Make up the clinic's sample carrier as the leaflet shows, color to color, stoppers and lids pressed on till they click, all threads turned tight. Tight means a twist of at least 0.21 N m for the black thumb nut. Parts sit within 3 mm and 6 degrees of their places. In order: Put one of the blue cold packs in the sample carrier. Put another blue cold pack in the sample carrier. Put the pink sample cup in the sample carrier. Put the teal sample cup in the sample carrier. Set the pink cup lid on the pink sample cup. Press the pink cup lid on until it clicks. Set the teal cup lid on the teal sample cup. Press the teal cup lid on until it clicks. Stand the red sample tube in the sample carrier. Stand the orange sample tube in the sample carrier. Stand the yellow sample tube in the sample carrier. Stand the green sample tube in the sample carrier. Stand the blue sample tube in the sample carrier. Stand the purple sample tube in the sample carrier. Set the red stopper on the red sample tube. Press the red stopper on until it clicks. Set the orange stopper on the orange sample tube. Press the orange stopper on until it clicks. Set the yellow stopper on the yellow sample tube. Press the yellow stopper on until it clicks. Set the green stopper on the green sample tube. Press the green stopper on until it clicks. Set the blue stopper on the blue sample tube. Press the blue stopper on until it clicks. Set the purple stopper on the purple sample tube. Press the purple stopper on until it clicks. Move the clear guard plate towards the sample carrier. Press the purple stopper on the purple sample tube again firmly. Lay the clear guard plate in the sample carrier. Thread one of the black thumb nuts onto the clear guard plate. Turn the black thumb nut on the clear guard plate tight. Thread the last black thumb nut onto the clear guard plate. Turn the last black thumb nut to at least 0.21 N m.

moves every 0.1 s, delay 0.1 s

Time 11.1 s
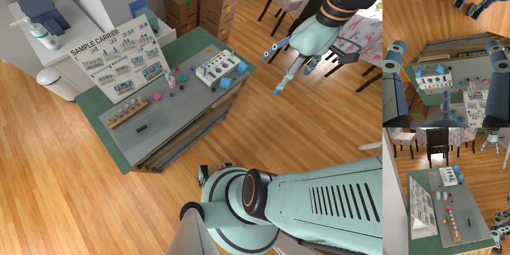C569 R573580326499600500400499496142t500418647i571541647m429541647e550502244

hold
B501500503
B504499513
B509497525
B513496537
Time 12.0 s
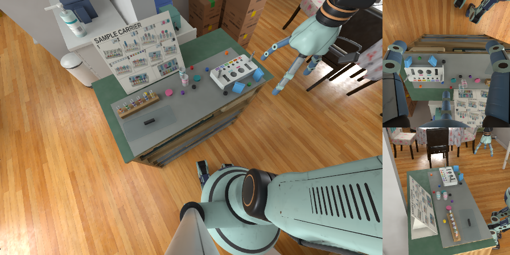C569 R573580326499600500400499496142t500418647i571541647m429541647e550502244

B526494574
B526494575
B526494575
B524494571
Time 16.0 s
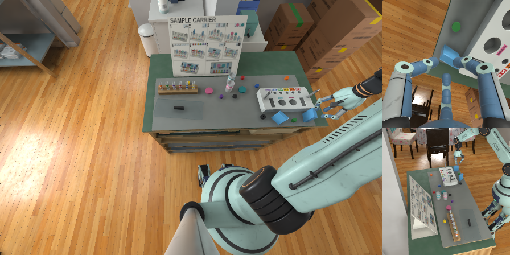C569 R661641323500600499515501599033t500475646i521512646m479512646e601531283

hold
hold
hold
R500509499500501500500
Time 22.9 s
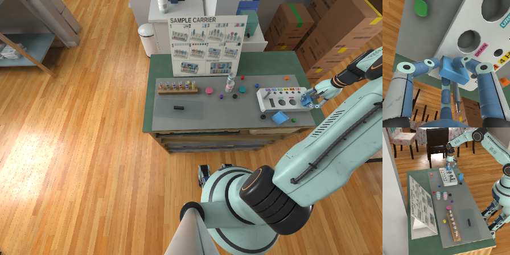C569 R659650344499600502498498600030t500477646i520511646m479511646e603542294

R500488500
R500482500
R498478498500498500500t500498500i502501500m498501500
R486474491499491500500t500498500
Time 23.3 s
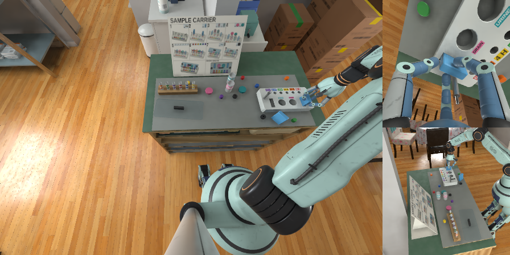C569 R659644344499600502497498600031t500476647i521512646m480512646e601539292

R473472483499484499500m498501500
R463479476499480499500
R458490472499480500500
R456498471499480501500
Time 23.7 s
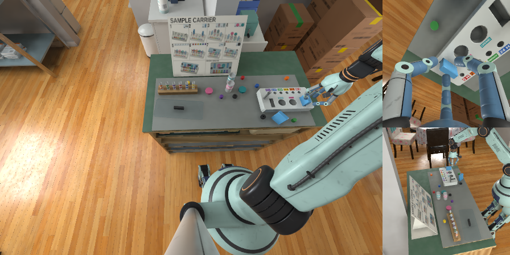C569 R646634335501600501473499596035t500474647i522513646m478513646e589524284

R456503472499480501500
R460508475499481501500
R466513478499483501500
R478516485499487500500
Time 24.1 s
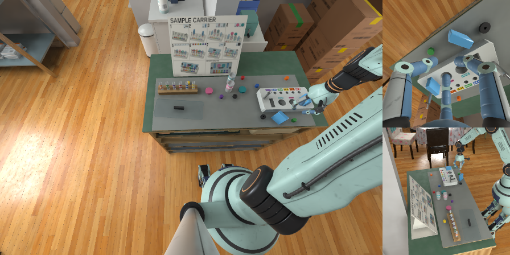C569 R628636323500600501446500584035t500474647i522513646m478513646e579516278

R488517492499491500500
R495511497500495501500
hold
hold
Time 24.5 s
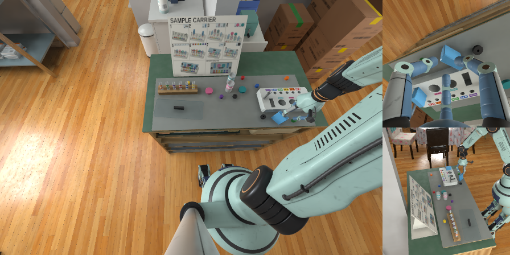C569 R623642320500600500437500577035t500474647i522513646m478513646e579516279

hold
R500509499
R500518498500501500500
R500521498
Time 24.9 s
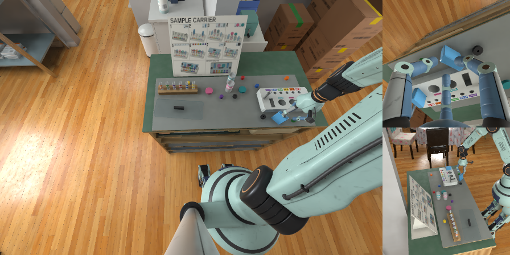C569 R623644320500600500437500578035t500474647i522513646m478513646e581518281

R500519499
R500514500
R500510500
hold
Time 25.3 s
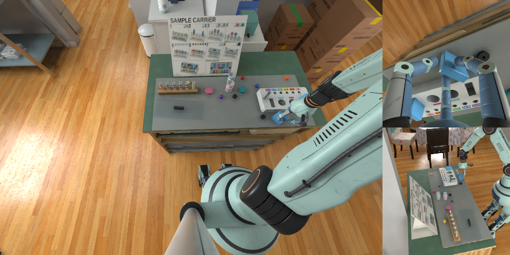C569 R623652319500600500437500578035t500474647i522513646m478513646e584521284

hold
R500500500
Rt500512500i490495500m510495500
hold
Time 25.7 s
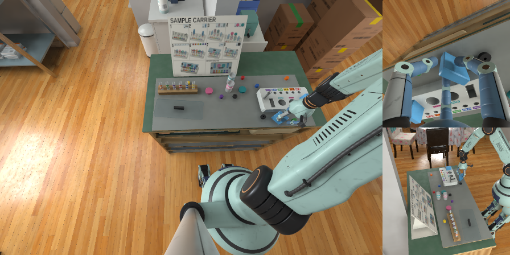C569 R623653319500600500437500578032t500476647i521512646m479512647e584521284

Rt500506500i495497500m505497500
Rt500503498i495497497m505497497
Rt500507496i489494494m511493494
Rt500512493i484491490m517491490
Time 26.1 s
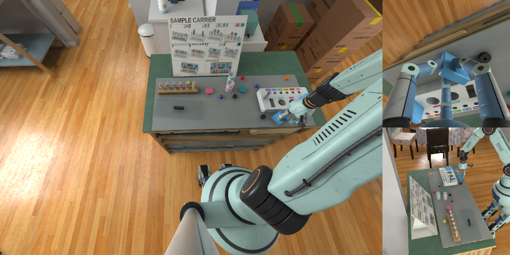C569 R623653319500600500437500578019t500483646i516509646m484509646e584521284

Rt500511494i485492491m516492491
Ri485492492
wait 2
R500497500t500510496
R500493500500501500500
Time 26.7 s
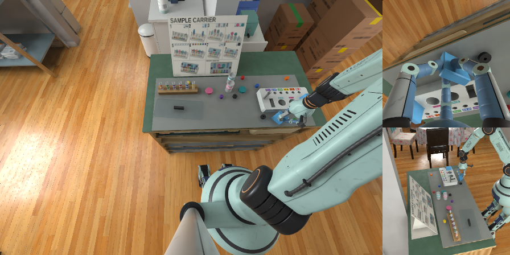C569 R623653319500600500437500578017t500485645i515508645m485508646e584521284

R500485501500505500500
R499476503500510500500
R496466510500516500500
R493461519500520500500
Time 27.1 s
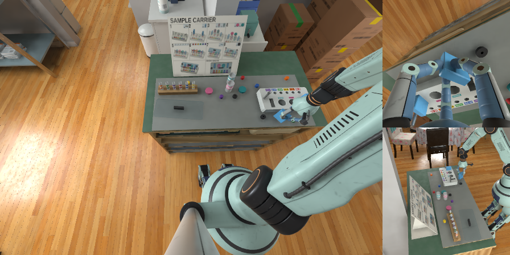C569 R622644321500600500447500585017t500485646i515508645m485508646e579517279

R490469531500522500500
R487482539500522500500
R487498539500521500500
R489511532500519500500
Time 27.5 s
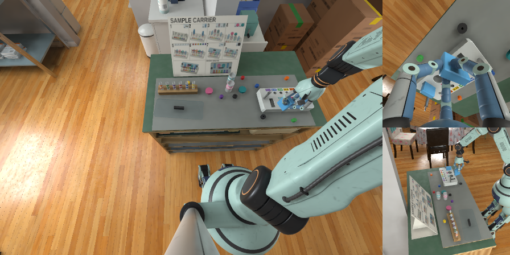C569 R618633335500600500477500597017t500485646i515508645m485508646e575517282

R493518520500515500500
R497517508501510501500
R499511502501505501500
hold
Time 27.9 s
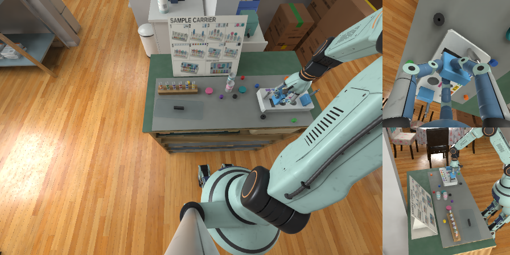C569 R615640342500600500497500600017t500485646i515508646m485508646e577521288

hold
Ri485493492
hold
R500501500
R500502500500501500500
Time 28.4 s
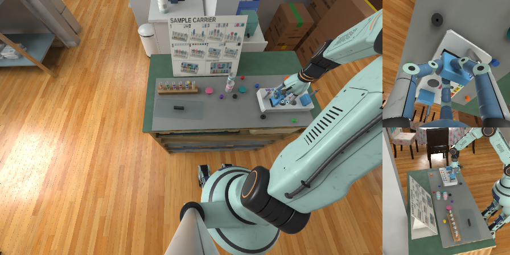C569 R615640342500600500497500600017t500485646i515508645m485508646e577522288

R500503500
R500503500
R500503500
R500504500
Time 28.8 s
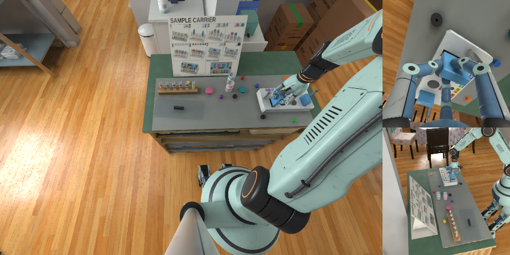C569 R615642342500600500498500600017t500485646i515508645m485508646e577522289

R500505500
R500505500
R500505500
R500505500
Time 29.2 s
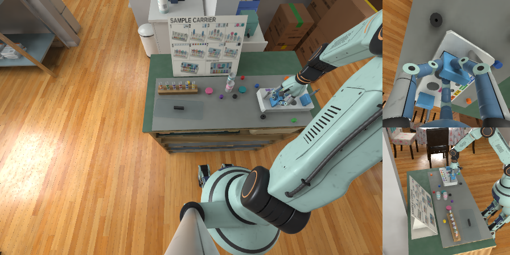C569 R615644342500600500498500600017t500485646i515508645m485508646e578523290

R500505500
R500505500
R500505500
R500505500
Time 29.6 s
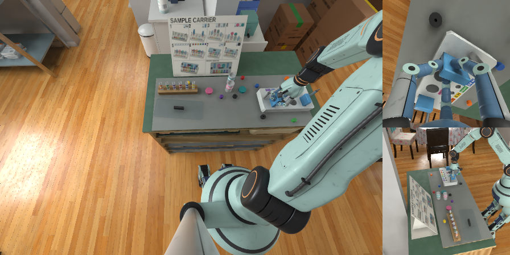C569 R615646342500600500498500600017t500485646i515508645m485508646e579524291

R500505500
R500504500
R500504500
R500505500i484494492m516493492
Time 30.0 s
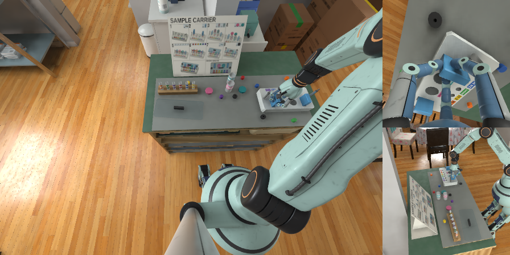C569 R615648342500600500498500600017t500485646i515508645m485508646e579525292

R500505500
R500505500t500507496i488495494m512495494
R500503500t500502499i496498498m504498498
Rt500499500i501500500m499500500
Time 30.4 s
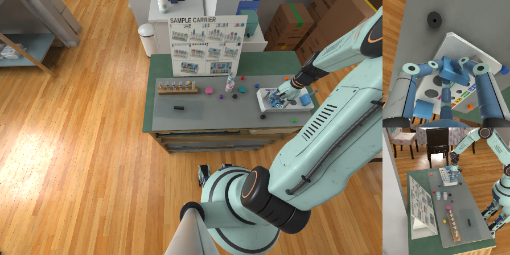C569 R615650342500600500498500600018t500484646i516509646m484509646e580526293

Rt500497500i503502500m497502500
Rt500496500i504502500m497502500
Ri503502500
Rt500497500i501501500
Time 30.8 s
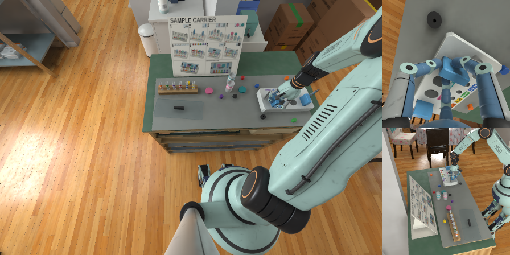C569 R615650342500600500498500600027t500480646i519510646m481510646e580526293

Rt500497500i501501500m499501500
Rm499501500
Rt500496501i502502501m498502501
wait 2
Ri501501500m499501500
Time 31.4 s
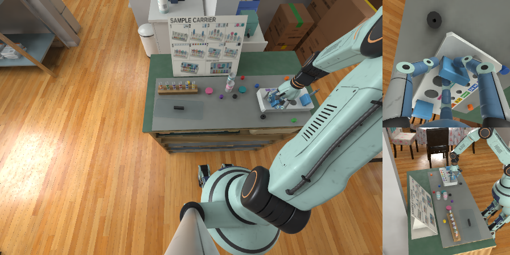C569 R615650342500600500498500600034t500475647i521513647m479512647e580526293

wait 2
R500494500
R500488500
R500482500
R499476501t500494500i505503500m495503500
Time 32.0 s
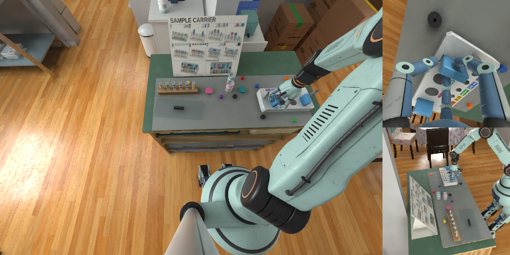C569 R615647342500600500498500600034t500475647i522513646m478513647e578524291

R493466504t500493500i506503500m494503500
R485459509m494503500
R473464516
R463474521500499500500
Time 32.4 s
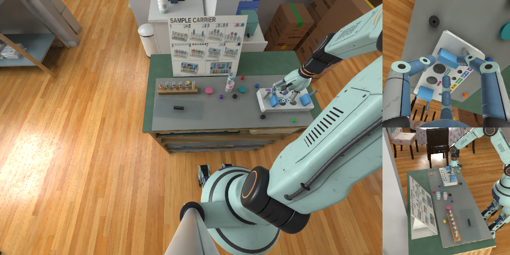C569 R610631345500600500498500600047t500468647i527516646m473516647e572518285

R457483525
R455490526500499500500
R454495527
R455499526
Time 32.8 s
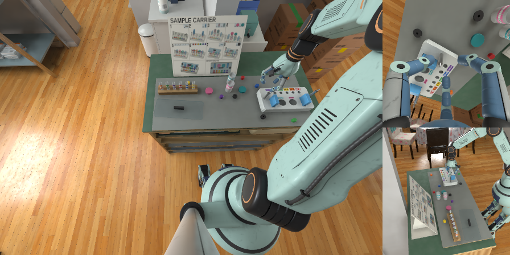C569 R591625356501600500497500600048t500468647i528516646m472516647e564517287

R454502526500499501500
R455506526
R456512525
R459518524501499500500
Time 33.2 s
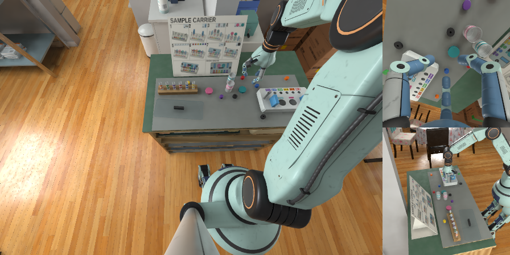C569 R571626367500600499496501600048t500468647i528516646m472516647e558522294

R467525519
R475530514
R486528508
R495521503500499501500
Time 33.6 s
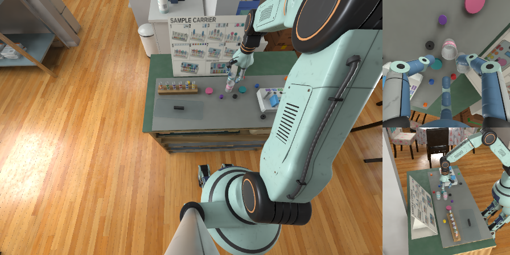C569 R557638375501600500495500600048t500468647i528516646m472516647e554529303

R499512500
hold
hold
hold
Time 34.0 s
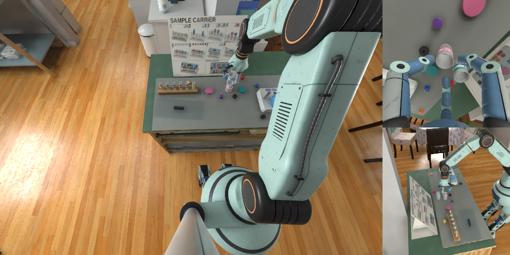C569 R557642375500600500494500600048t500468647i528516646m472516647e554531304

R501507499
R501515497
R501518498
R500516499
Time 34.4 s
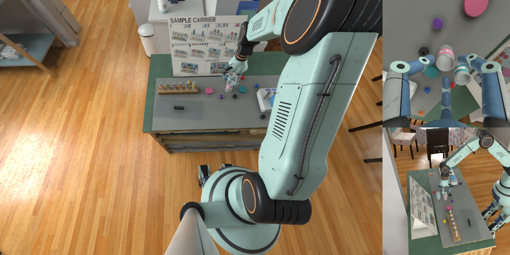C569 R557646375500600500494500600048t500468647i528516646m472516647e554533306

R500512500
R500508500
R500505500
hold
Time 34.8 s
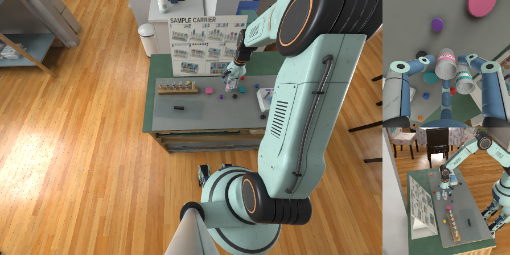C569 R557651375500600500494500600048t500468647i528516646m472516647e554534307

R500500500
Rt500506500i495497500m506497500
Rt500512500i490494500m511494500
Rt500512500i490494500m511494500
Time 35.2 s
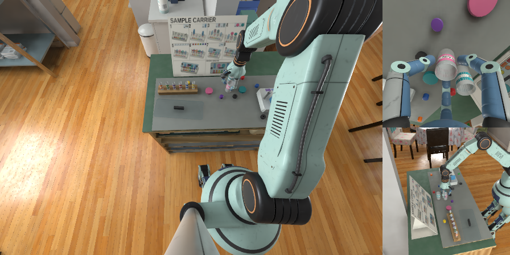C569 R557651375500600500494500600039t500473647i524514647m476514647e554534307

Rt500503499i496498499m504497499
Rt500506496i491495495m510494494
Rt500511494i485491492m516490491
Rt500513494i484491492m517490491
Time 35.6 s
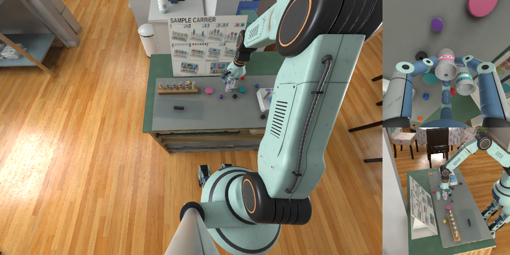C569 R557651375500600500494500600034t500475646i522512646m478513646e554534307

Rm516491492
hold
hold
R500497500
R500493500
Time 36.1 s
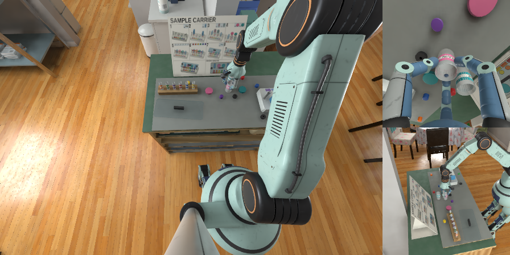C569 R557651375500600500494500600034t500476646i522512646m478513646e554534307

R501485500
R503476499
R509465497
R516458495
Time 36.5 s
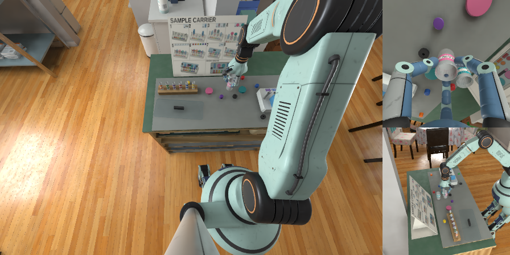C569 R558643374500600500494500600034t500476646i522512646m478513646e555529302

R524459493
R532464491
R538471488
R543477487
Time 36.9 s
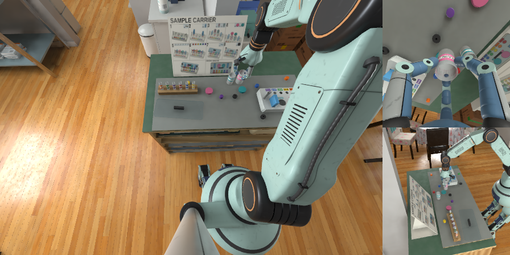C569 R570625371500600500494500600033t500476646i522512646m478513646e559522294

R545483486
R547487485
R548491485
R548494485
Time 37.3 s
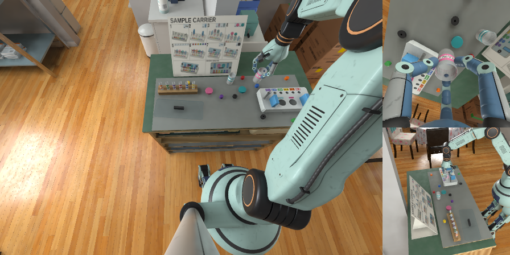C569 R590618364499600500494500600033t500476646i522512646m478513646e566519289

R548497485
R549499485
R549501485
R548503485i484493493m515490493
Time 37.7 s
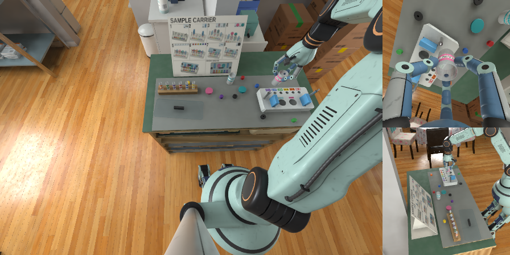C569 R612617358499600500494500600033t500476646i522512646m478513646e574520288

R548508485
R547512485
R543519486
R539526488
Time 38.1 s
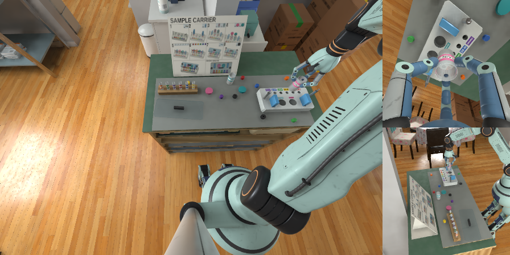C569 R633621351499600500494500600034t500476646i521513646m478512646e585525289

R529532491
R519534494
R510529497
R504521499
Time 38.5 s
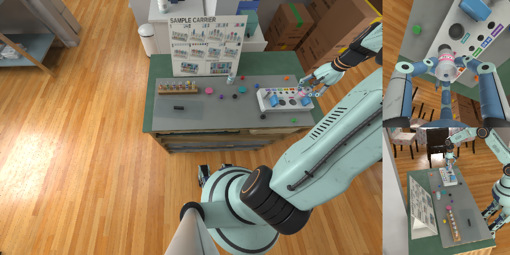C569 R644635347500600500494500600034t500476646i521513646m478512646e592532292

R500512499
hold
hold
hold
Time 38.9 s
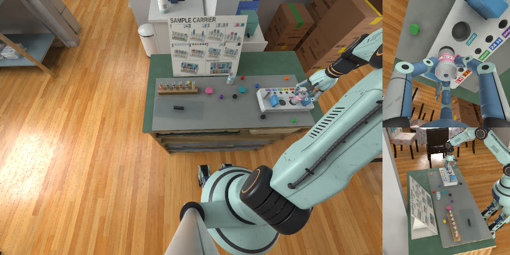C569 R645639347500600500494500600034t500476646i521513646m478512646e593533293

hold
R500501501t500511496i485491493m516491492
R500502501
R500504500
R500505500
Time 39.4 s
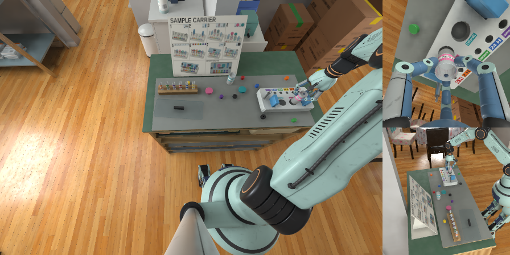C569 R645640347500600500494500600034t500475646i522512646m478512646e593533293

R500505500
R499505500
R499505500
R500505500
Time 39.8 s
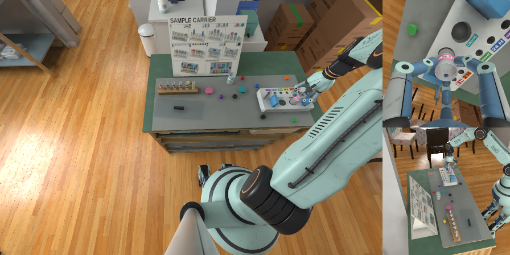C569 R644643347500600500494500600034t500475646i522512646m478512646e593534294

R500505500
R500505500
R500504500
R500504500
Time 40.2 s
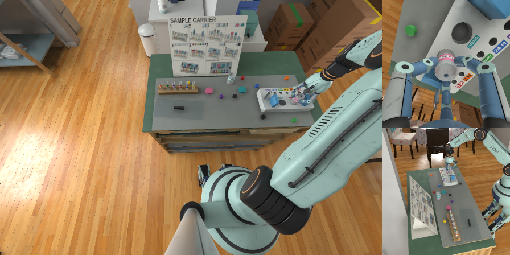C569 R644645347500600500494500600034t500475646i522512646m478512646e594535295

R500505500i484493493
R500505500
R500505500
R500505500
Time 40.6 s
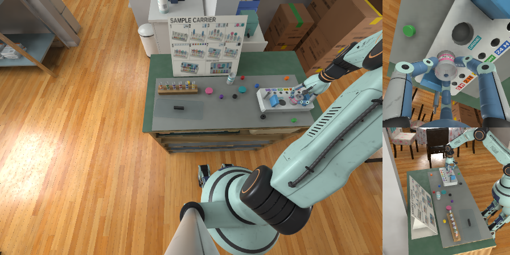C569 R644647347500600500494500600034t500475646i522512646m478512646e594536295

R500505500
R500505500t500509497i488494495m512493495
R500503500t500503499i496498499m504498499
R500501500t500499500i501501500m499500500
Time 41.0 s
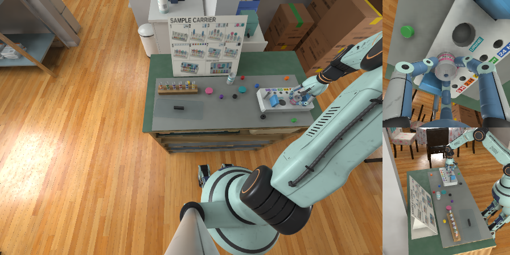C569 R644649347500600500494500600034t500475646i522512646m477513646e595537296

Rt500497500i503502500m498502500
Rt500495500i504502500m496502500
Rt500494500i505503500m496503500
Rt500496500m497502500
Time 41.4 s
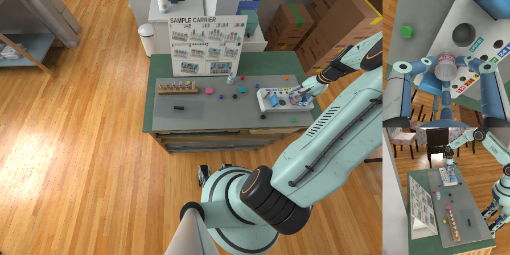C569 R644649347500600500494500600043t500470646i526515646m474515647e595537296

hold
hold
R501495500
R500489500
